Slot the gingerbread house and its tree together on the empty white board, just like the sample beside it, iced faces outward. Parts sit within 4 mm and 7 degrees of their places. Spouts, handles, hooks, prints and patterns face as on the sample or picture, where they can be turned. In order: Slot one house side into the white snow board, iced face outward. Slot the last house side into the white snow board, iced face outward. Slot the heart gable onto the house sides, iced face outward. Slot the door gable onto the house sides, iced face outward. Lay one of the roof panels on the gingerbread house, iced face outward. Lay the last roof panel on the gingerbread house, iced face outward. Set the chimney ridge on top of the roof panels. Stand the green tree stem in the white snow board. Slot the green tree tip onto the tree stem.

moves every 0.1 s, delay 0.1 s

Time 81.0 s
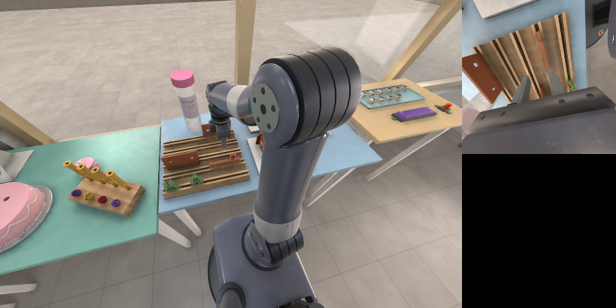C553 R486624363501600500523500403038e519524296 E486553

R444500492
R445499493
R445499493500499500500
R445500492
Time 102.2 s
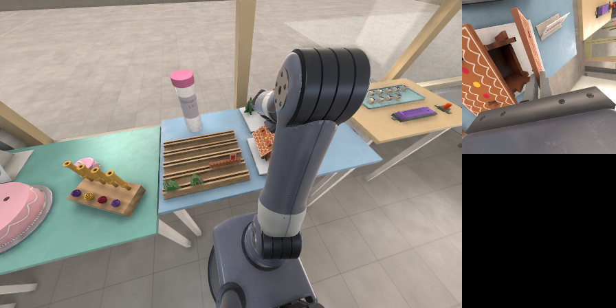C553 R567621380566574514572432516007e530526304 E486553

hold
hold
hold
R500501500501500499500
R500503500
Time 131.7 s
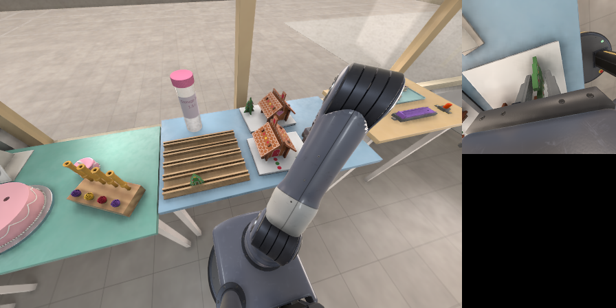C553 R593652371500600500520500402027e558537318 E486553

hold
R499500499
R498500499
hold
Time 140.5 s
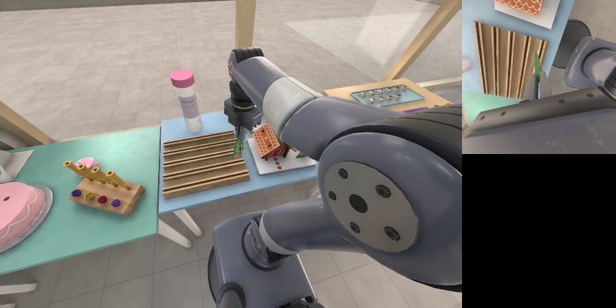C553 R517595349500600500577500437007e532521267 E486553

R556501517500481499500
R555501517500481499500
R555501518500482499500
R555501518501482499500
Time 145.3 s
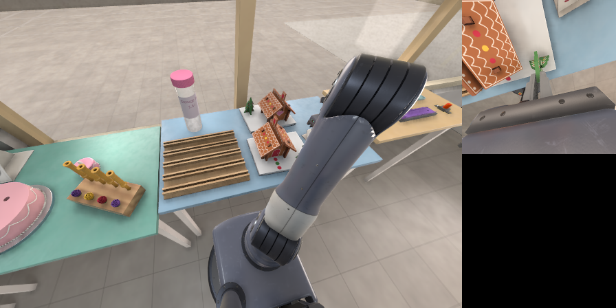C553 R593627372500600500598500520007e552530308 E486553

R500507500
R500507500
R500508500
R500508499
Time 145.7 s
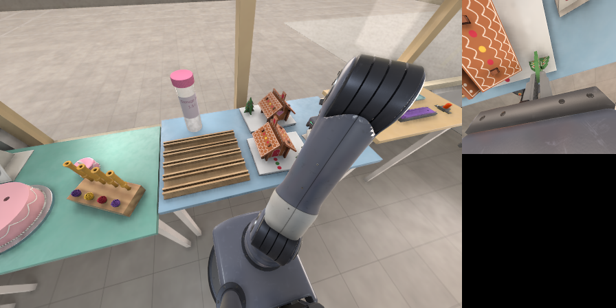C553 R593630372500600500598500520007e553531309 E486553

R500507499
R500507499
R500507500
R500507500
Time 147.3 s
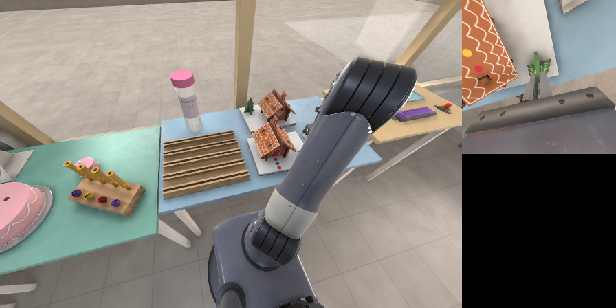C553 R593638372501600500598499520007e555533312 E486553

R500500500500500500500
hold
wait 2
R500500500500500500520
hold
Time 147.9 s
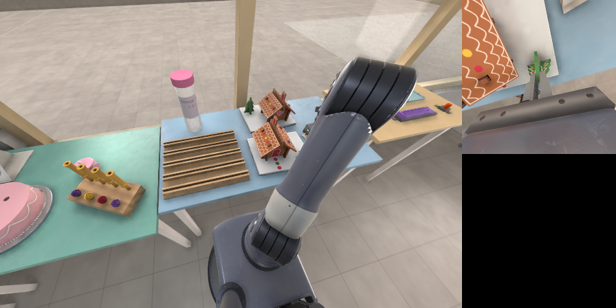C553 R593638372500600500598500520011e554533312 E486553

hold
hold
hold
hold
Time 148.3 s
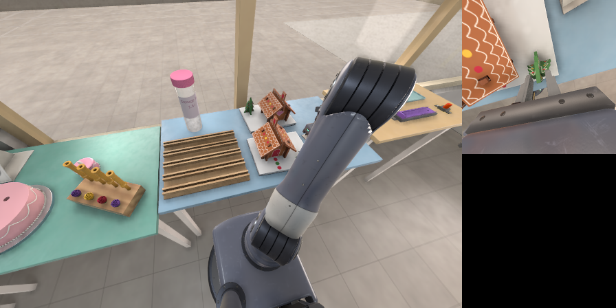C553 R593638372500600500598500520027e554533312 E486553

R500498499500500500523
R499495499
R499486499
R500477499
R500468499
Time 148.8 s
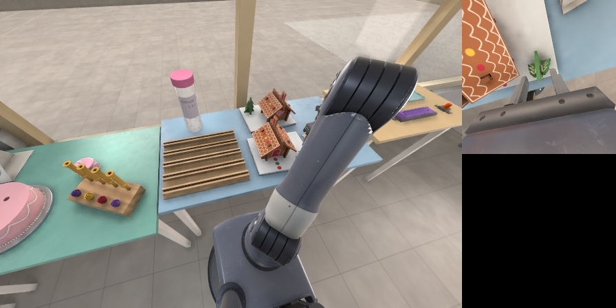C553 R593634372500600500598500520050e553531310 E486553

R500463499
R500461500
R500462500
R500465499
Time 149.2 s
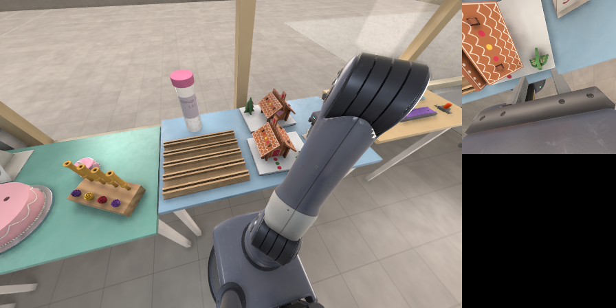C553 R593618372501600500598499520050e550528305 E486553

R500470499
R500480500
R499490500
R499496500
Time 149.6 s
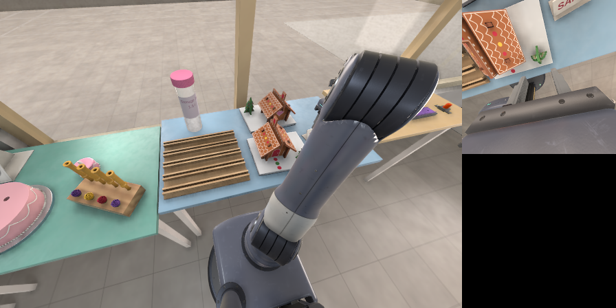C553 R593607372500600500598500520050e549527303 E486553

hold
hold
hold
R500500499
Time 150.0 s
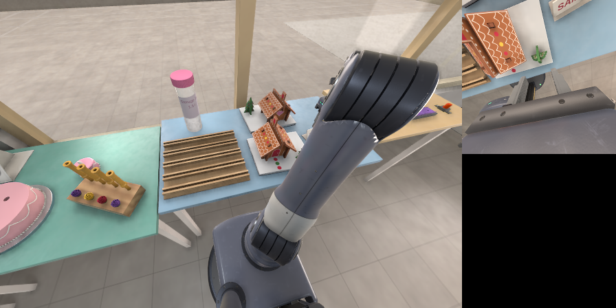C553 R593607372500600500598500520050e548527303 E486553

hold
hold
hold
hold
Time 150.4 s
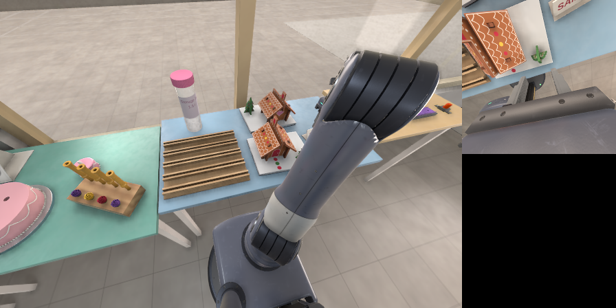C553 R593607372500600500598500520050e548527303 E486553

hold
hold
hold
hold
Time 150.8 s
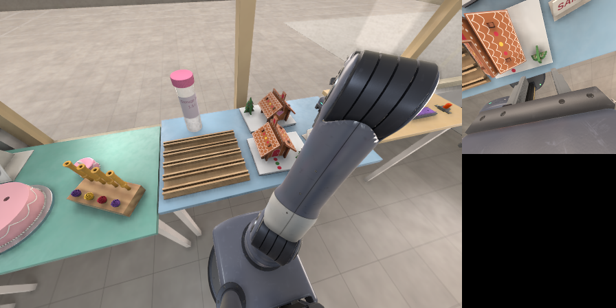C553 R593607372500600500598500520050e548527303 E486553

done
